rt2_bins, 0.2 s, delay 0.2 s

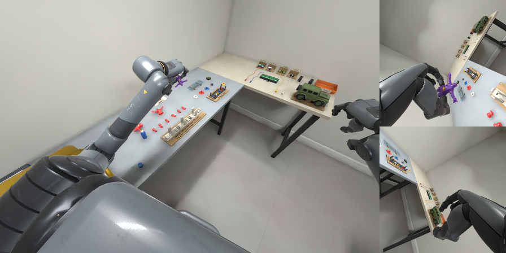R 617 -326 320, 52 -23 -82, 82 39 41, 26, tips 17 17 124, 26 75 125, 6 44 74, -13 40 66. L 618 327 320, 53 23 -82, -82 40 -42, 11, tips 17 -27 108, 25 -63 109, 6 -45 64, -13 -42 56. Base. Head 25 50. Camera 117 32 645, 58 27 -77, 42 -91 0

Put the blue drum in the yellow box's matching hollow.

0 128 128 128 128 128 128 188 128 128 128 128 128 128 128 128 128 128 128 128 127 129 128 128 128 128 255 128 128 128 128 128 128 128 128 128 128 128 128 125 128 137 128 128
